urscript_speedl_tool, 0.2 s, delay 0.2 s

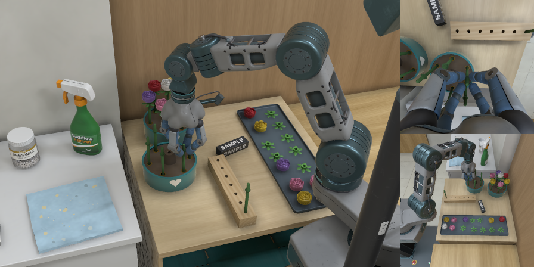R -28 917 1071, 0 100 0, -44 0 -90, 19, tips 0 -19 158, 19 0 157, 0 19 158, -19 0 158. Base. Camera 1059, 1 63 78, 100 -2 0

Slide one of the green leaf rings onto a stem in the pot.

speedl(in_tool([0.001, -0.004, -0.069, 0.00, 0.00, 0.00]), a=5)
rq_move(225)
set_thumb([0.000, 0.000, 0.000])
set_index([0.000, 0.000, 0.000])
set_middle([0.000, 0.000, 0.000])
set_ring([0.000, 0.000, 0.000])
set_base([0.000, 0.000, 0.00])
